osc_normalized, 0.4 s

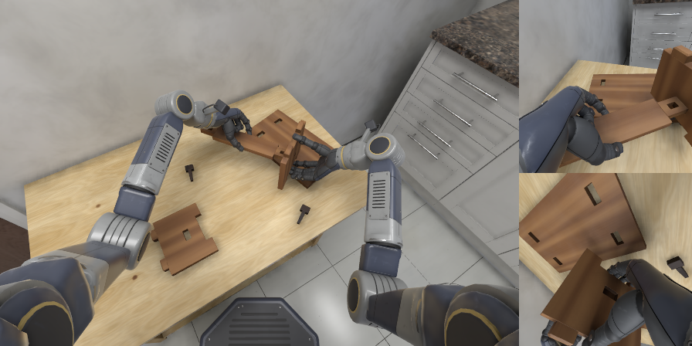R 538 -99 124, 40 91 -4, -2 -3 -100, 96, tips 15 -15 122, 21 108 123, 4 108 125, -12 108 121, -28 103 103. L 595 45 114, -21 -43 -88, -92 39 3, 31, tips 19 -14 125, 18 -74 125, 6 -45 62, -10 -43 56, -22 -42 51. Base. Head 0 57. Camera 104 0 689, 54 0 -84, 0 -100 0

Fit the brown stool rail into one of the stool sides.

[0.000, 0.000, 0.000, 0.000, 0.000, 0.000, -0.94, 0.007, -0.004, -0.003, 0.000, 0.000, 0.000, 0.000, 0.000, 0.000, -0.005, 0.006, 0.000, 0.000, 0.000, 0.000, -0.012, -0.032, 0.000, 0.000, 0.000, 0.000, 0.69, 0.000, 0.000, 0.000, 0.000, 0.000, 0.000, 0.000, 0.000, 0.000, 0.000, 0.000, 0.000, 0.000, 0.000, 0.000, 0.000, 0.000, 0.000, 0.000, 0.000]
